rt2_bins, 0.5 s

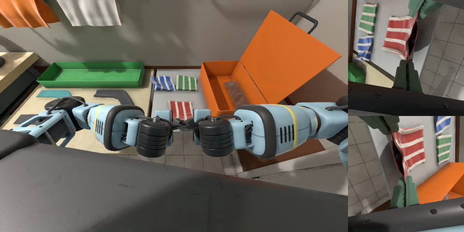R 431 -33 889, 62 16 -77, 75 14 64, 3. L 410 62 888, 64 -6 -77, -76 -14 -63, 3. Base. Head 9 57. Camera 182 11 1299, 53 9 -84, 16 -99 0

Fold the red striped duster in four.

0 126 128 177 121 168 128 249 127 128 177 121 166 127 244 128 128 128 128 128
